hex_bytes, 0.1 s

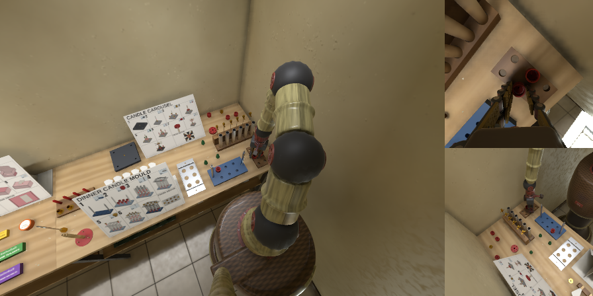R 208 1013 532, 0 100 1, 94 0 -34, 30. Base. Camera 1854, 0 87 50, 100 0 0

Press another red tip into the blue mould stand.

7FA7E878D7FE7F87C8E06800800800
